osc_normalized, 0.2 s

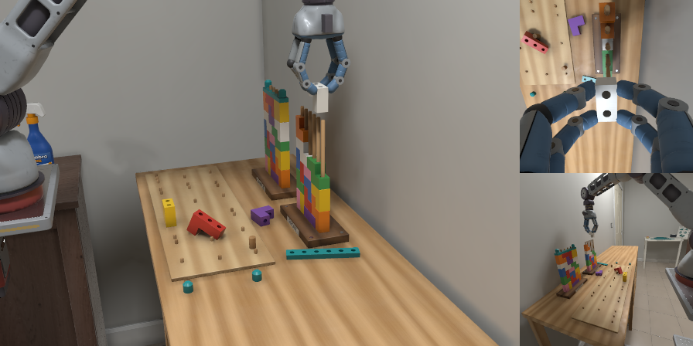R 892 -210 1162, 0 1 -100, 100 -1 0, 18, tips 19 -17 147, 18 17 146, -18 17 146, -18 -16 146. Camera 498 -1220 1386, 24 91 -35, 96 -27 -4

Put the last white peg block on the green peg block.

[0.007, -0.020, -0.020, 0.000, 0.000, 0.000, 0.95, 0.000, 0.000, 0.000, 0.000, 0.000, 0.000, 0.000, 0.000, 0.000, 0.000, 0.000, 0.000]
